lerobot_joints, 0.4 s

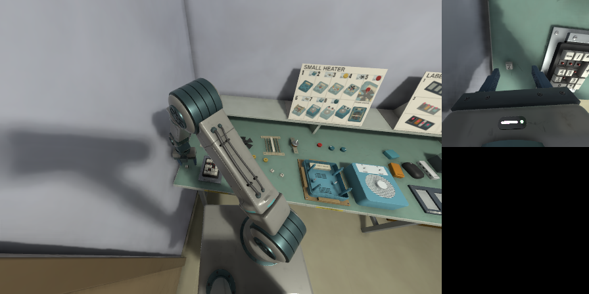R joints -46 44 -3 106 4 29 38, 423 339 48, 0 0 -100, 4 -100 0, 70. Torso joints 563. Base. Camera -2 151 766, 60 1 -80, 1 -100 0
{"j1.pos": -45.8, "j2.pos": 44.4, "j3.pos": -3.4, "j4.pos": 106.4, "j5.pos": 4.3, "j6.pos": 29.3, "j7.pos": 37.5, "grip.pos": 64, "t1.pos": 563.4, "forward.pos": 0.0, "left.pos": 0.0, "turn_left.pos": 0.0}

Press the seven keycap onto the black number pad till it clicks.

{"j1.pos": -45.6, "j2.pos": 46.0, "j3.pos": -3.2, "j4.pos": 106.2, "j5.pos": 4.4, "j6.pos": 27.9, "j7.pos": 37.4, "grip.pos": 57, "t1.pos": 563.4, "forward.pos": 0.1, "left.pos": 0.0, "turn_left.pos": 0.0}
